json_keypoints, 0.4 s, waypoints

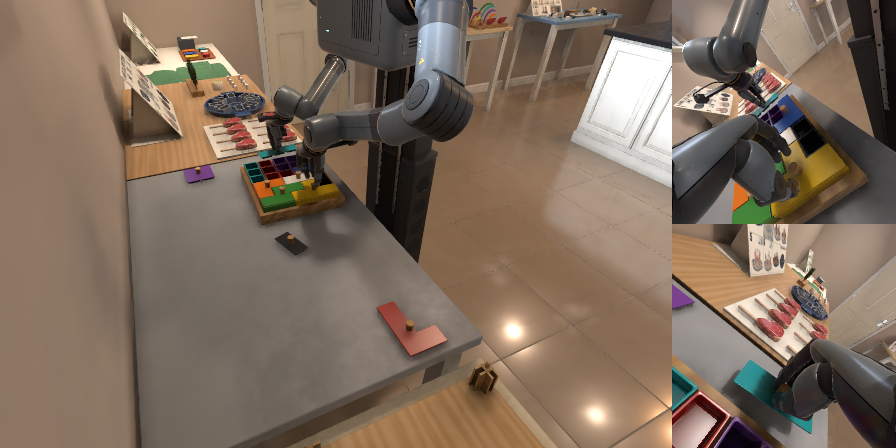R 170 -323 65, 0 1 -100, -22 -97 -1, 6, tips 17 35 123, 24 57 125, 6 58 124, -13 41 59. L 230 -26 98, 1 -3 -100, 30 95 -3, 32, tips 17 -22 123, 26 -71 125, 6 -71 124, -13 -40 67. Base. Camera 801 772 674, -50 -62 -61, -77 63 0
{"right": {"points": [170.5, -323.7, 185.5, 173.1, -310.3, 65.6, 167.3, -335.4, 65.4], "thumb": [16.7, 35.0, 123.5], "index": [24.3, 56.7, 125.2], "middle": [5.6, 57.9, 124.2], "ring": [-13.3, 40.6, 58.6]}, "left": {"points": [228.9, -22.2, 217.6, 237.3, -1.2, 96.8, 221.8, -51.1, 98.4], "thumb": [16.5, -21.8, 123.4], "index": [25.7, -70.5, 124.8], "middle": [5.6, -70.6, 124.3], "ring": [-13.1, -40.2, 66.5]}, "base": [0.0, 0.0, 0.000]}

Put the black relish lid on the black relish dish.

{"right": {"points": [205.8, -299.6, 234.7, 204.1, -290.6, 114.6, 207.4, -310.4, 114.8], "thumb": [18.6, 50.1, 118.5], "index": [23.3, 47.7, 121.2], "middle": [5.6, 50.9, 121.2], "ring": [-13.3, 41.6, 56.6]}, "left": {"points": [295.3, 24.1, 230.5, 294.4, 47.0, 109.9, 298.4, -4.5, 111.2], "thumb": [16.4, -22.2, 123.4], "index": [26.0, -70.4, 124.9], "middle": [5.6, -70.8, 124.4], "ring": [-13.1, -40.2, 66.6]}, "base": [0.0, 0.1, 0.000]}
